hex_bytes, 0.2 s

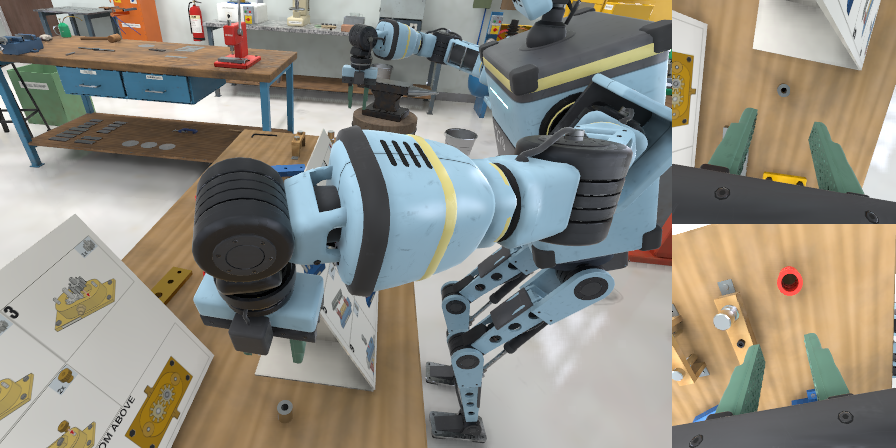R 90 368 1273, -1 100 0, 99 1 -12, 37. L -55 359 275, 3 98 21, 99 0 -15, 48. Base. Camera 1380, 3 56 83, 100 -5 0

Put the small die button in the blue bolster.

800800800800800800A9D7567EDA6D811804788908800800800
